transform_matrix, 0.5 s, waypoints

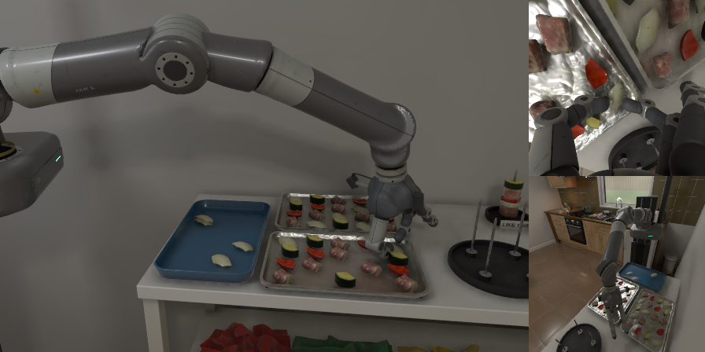R 855 -38 17, 19 14 -97, 79 56 24, 20, tips 0 -24 158, 30 109 169, 0 20 160, -30 112 167. Base. Camera 455 -828 491, 14 93 -35, 99 -15 -1
matrix: -0.577 0.793 0.193 0.855 0.816 0.560 0.141 -0.038 0.004 0.239 -0.971 0.017; gripper: 0.020; thumb: 0.000 -0.024 0.158; index: 0.030 0.109 0.169; middle: 0.000 0.020 0.160; ring: -0.030 0.112 0.167
base: 0.000 0.000 0.000

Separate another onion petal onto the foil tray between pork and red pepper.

matrix: -0.577 0.793 0.193 0.855 0.816 0.560 0.141 -0.038 0.004 0.239 -0.971 0.021; gripper: 0.027; thumb: 0.000 -0.026 0.158; index: 0.030 0.123 0.158; middle: 0.000 0.024 0.160; ring: -0.030 0.121 0.160
